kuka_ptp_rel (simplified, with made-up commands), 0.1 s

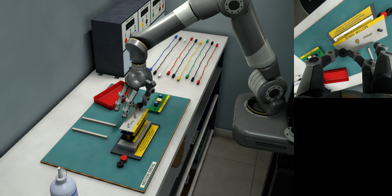R joints -23 22 -19 106 -8 62 -68, 569 58 165, 0 0 -100, 63 78 0, 21, tips 0 -23 175, 30 99 174, 0 21 178, -30 99 175. Torso joints 860. Base. Camera 207 1214 992, 23 -80 -55, -96 -27 -1

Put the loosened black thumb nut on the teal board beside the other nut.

PTP_REL {A1 -0.78, A2 -0.16, A3 -0.08, A4 -0.73, A5 -0.48, A6 1.07, A7 1.49}
GRIP(5.7)
SET_middle({middle_x 0.0, middle_y 1.0, middle_z 0.0})
